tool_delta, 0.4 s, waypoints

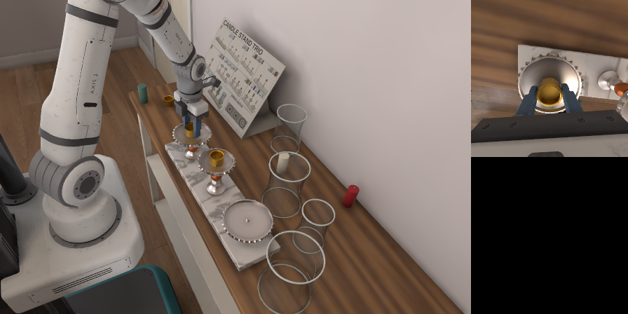R -95 726 856, 0 100 0, 67 0 -75, 42. Base. Camera 865, 4 70 71, 100 -6 0

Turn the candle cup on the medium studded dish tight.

R500500499500500521493
